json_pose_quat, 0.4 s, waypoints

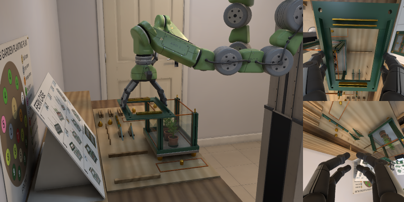R 502 -350 327, 49 42 -76, -65 76 0, 14, tips 18 -15 146, 18 15 147, -18 15 146, -18 -14 146. L 598 73 239, 1 0 -100, 100 0 1, 126, tips 18 78 144, 18 -77 145, -18 -77 145, -18 78 144. Base. Camera 820 1112 550, -23 -94 -27, -97 24 -1
{"right": {"position": [0.502, -0.350, 0.327], "rotation": [0.323, -0.325, 0.881, 0.117], "gripper": 0.014, "thumb": [0.018, -0.015, 0.146], "index": [0.018, 0.015, 0.147], "middle": [-0.018, 0.015, 0.146], "ring": [-0.018, -0.014, 0.146]}, "left": {"position": [0.598, 0.073, 0.239], "rotation": [0.002, 0.708, 0.706, 0.004], "gripper": 0.126, "thumb": [0.018, 0.078, 0.144], "index": [0.018, -0.077, 0.145], "middle": [-0.018, -0.077, 0.145], "ring": [-0.018, 0.078, 0.144]}, "base": [0.000, 0.000, 0.000]}

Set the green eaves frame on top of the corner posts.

{"right": {"rotation": [0.323, -0.325, 0.881, 0.116], "index": [0.018, 0.014, 0.146], "middle": [-0.018, 0.014, 0.146], "ring": [-0.018, -0.015, 0.147]}, "left": {"position": [0.518, 0.012, 0.241], "rotation": [-0.002, 0.708, 0.706, -0.001], "gripper": 0.123, "thumb": [0.018, 0.043, 0.151], "index": [0.018, -0.018, 0.150], "middle": [-0.018, -0.021, 0.150], "ring": [-0.018, 0.020, 0.150]}}
